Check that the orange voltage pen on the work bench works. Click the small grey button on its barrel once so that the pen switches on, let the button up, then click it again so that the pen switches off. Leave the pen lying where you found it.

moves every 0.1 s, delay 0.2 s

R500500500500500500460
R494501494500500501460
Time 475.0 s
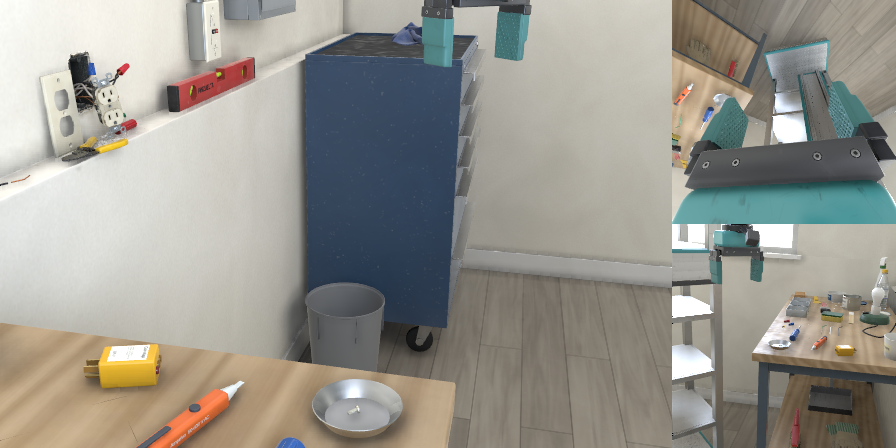C520 R534527460500600500586500551094e584432421

R485503484501501501460
R475507473502502502460
R467510467501501503460
R463513463501501503467
R464515463501502503500
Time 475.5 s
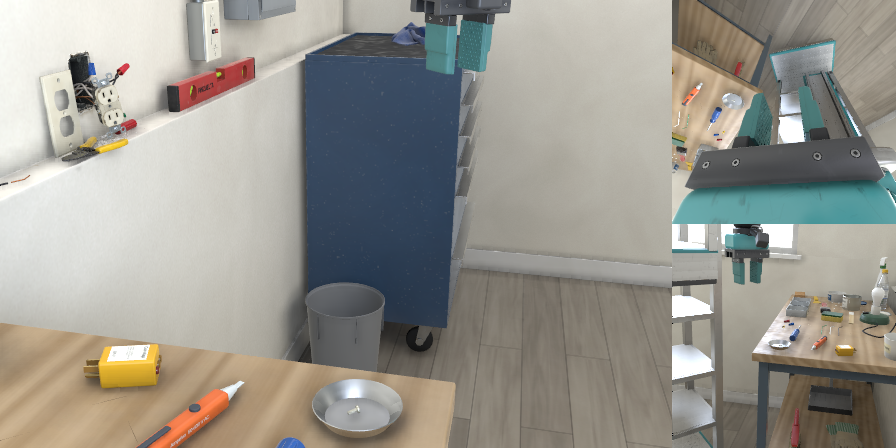C520 R526530451498600502587501550023e582433418

R464517462500502504500
R464519463500503505500
R465521463499504504500
R465522464499504504500
R466524465499505504500
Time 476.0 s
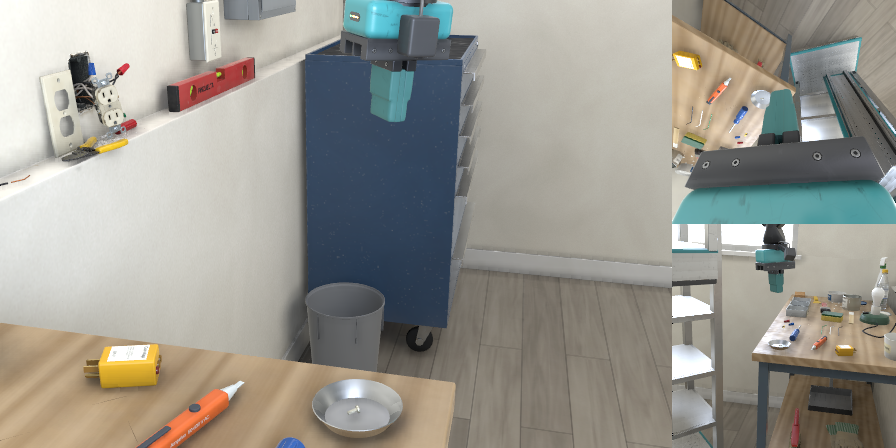C520 R508538433492600503588506547000e569438413

R467525466499505504500
R466527466498506504500
R467528466497507505500
R469530468497507505500
R469531468497507504500
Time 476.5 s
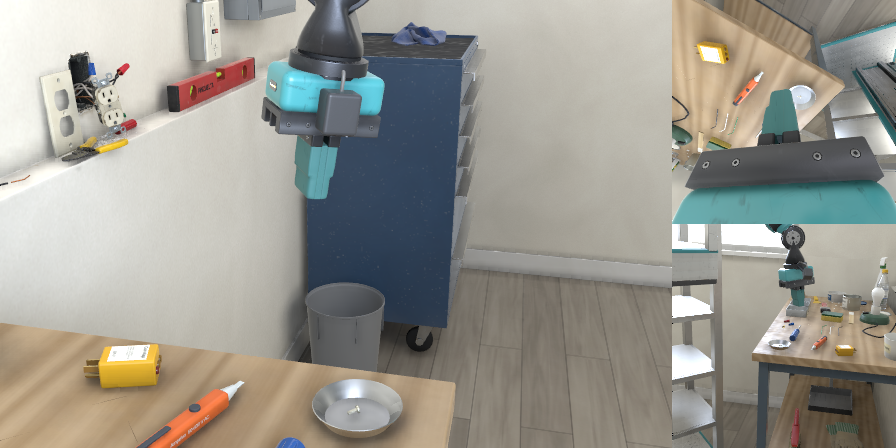C520 R487553412485599502592513536000e553449406

R469533468497508504500
R470533469497509504500
R472533472496510504500
R475531476496510504500
R480526481497508503500
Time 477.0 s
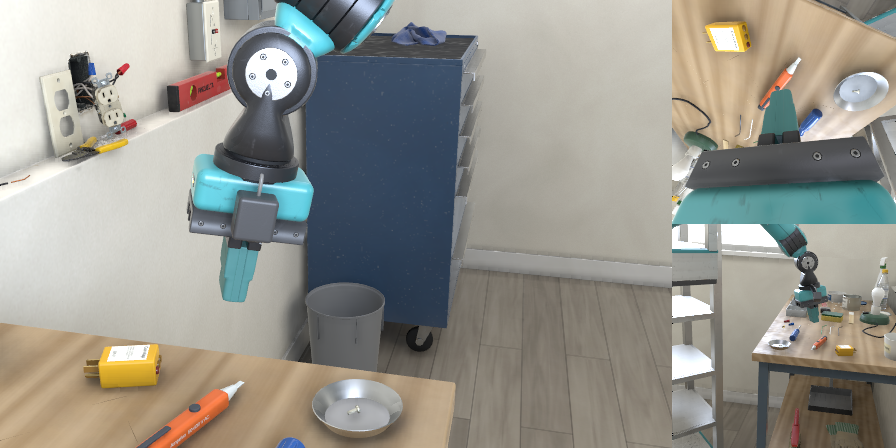C520 R470571394478598499595522521000e538465397

R487520487498505502500
R493511494499503501500
hold
hold
hold
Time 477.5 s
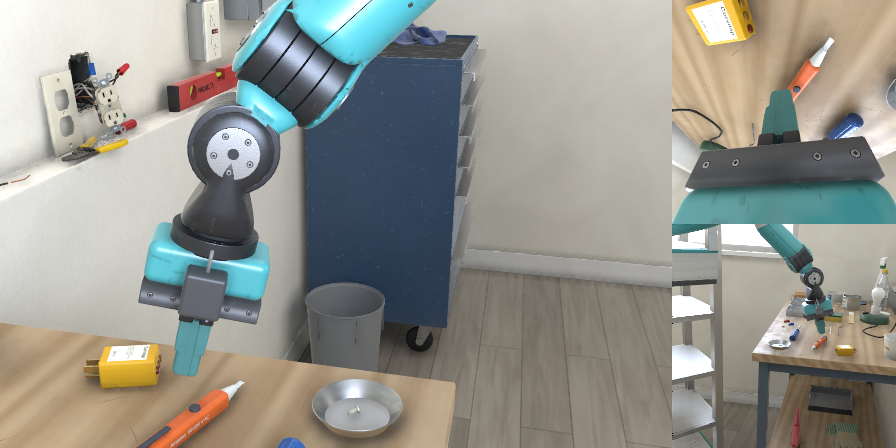C520 R462581386475597498596526509000e532479392

hold
R499507497
R499515494
R499519495
R499517497
R500515498
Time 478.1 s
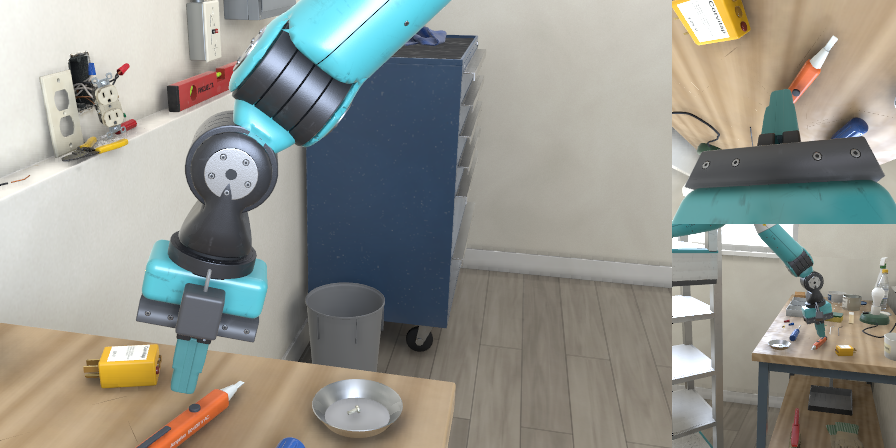C520 R462585385475597498596525509000e531482391

R501512499
R500507500
R500504500
R500496500
R500488500
R500488500
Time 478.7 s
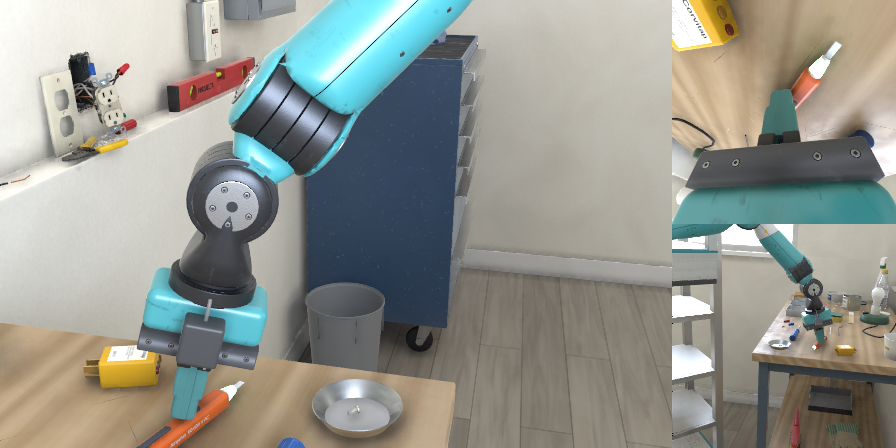C520 R462591384474597498596526509000e529486391

hold
hold
R500505500
R500509500
R500511500
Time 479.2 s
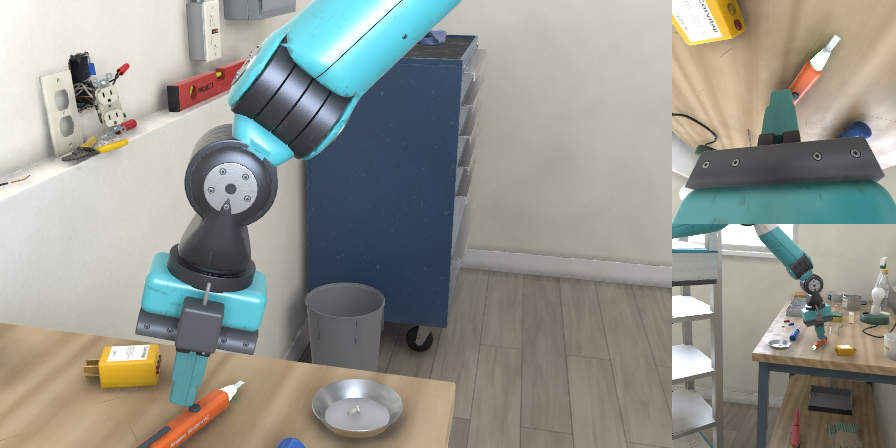C520 R462587384475597498596526509000e530484391

R500510500
R500506500
hold
hold
R501496500
R501485500
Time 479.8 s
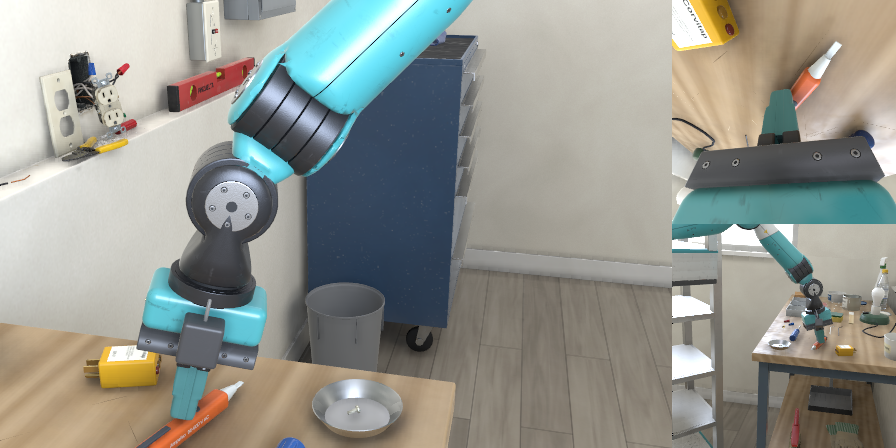C520 R462591384474597498596526509000e529487391

R502471500
R503463500500500500540
R506458501500500500540
R508459501500500500540
R510461501500500500540
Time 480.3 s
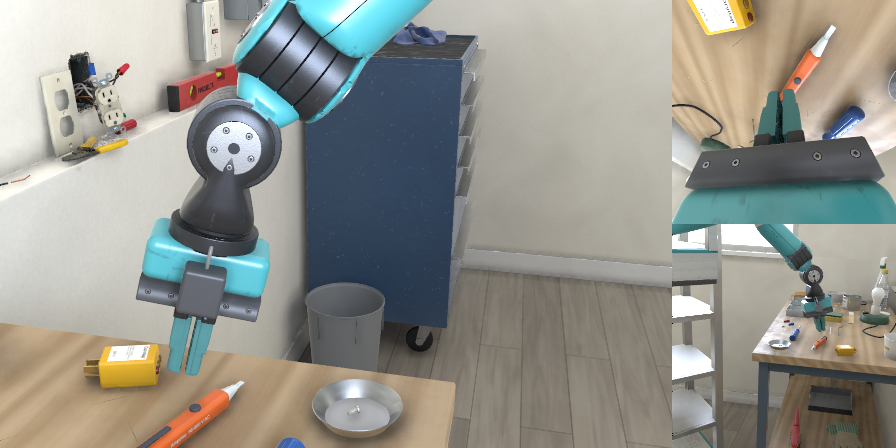C520 R463577384474597498596526509014e532478391

R511466501500500500540
R509474501500500500530
R506482501
R503492500
R501497500
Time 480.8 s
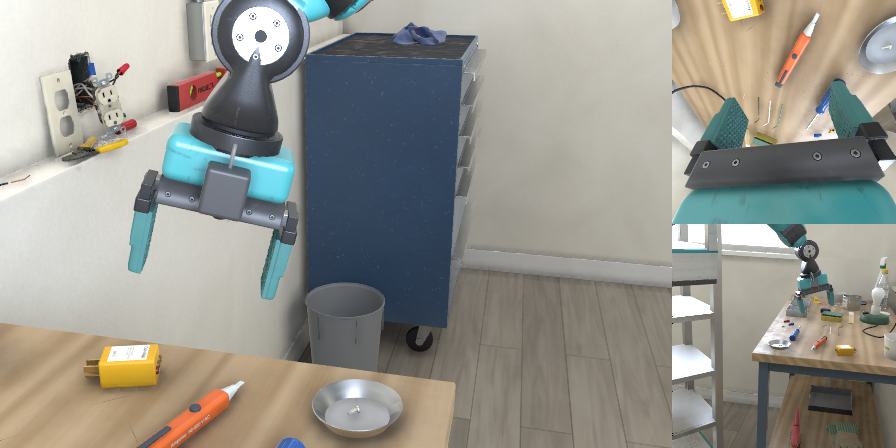C520 R468560385474596498596526509094e541462392

hold
hold
hold
hold
hold
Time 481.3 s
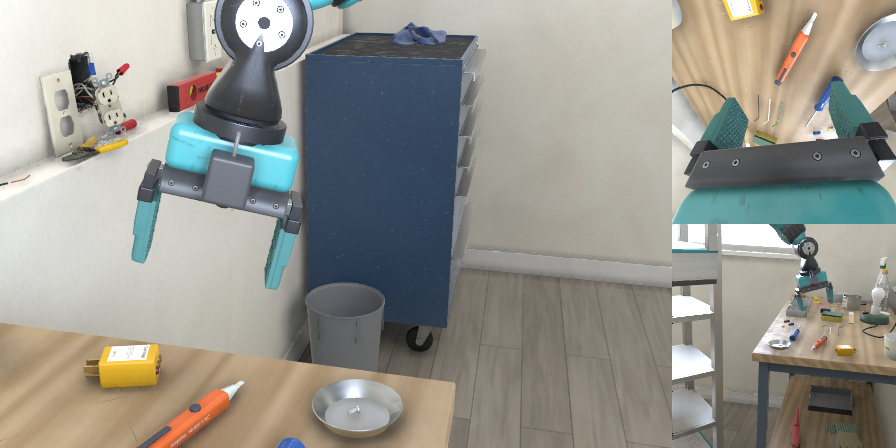C520 R469558385474597498596526509094e542461392

hold
hold
hold
hold
hold
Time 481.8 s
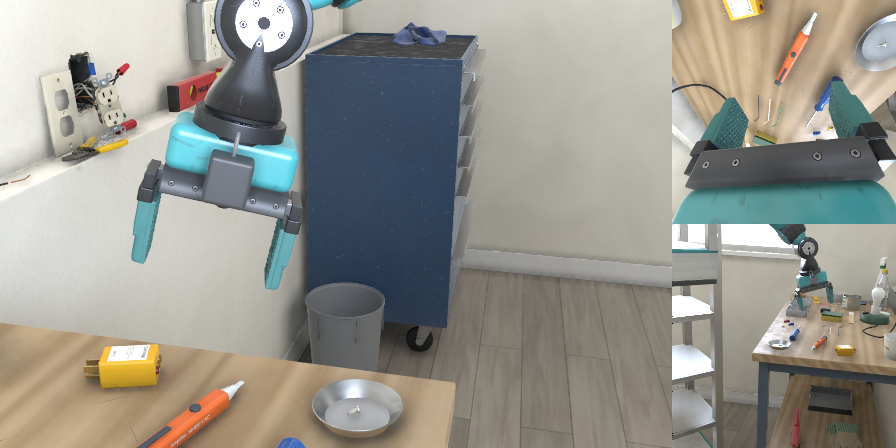C520 R469558385474597498596526509094e542461392

done
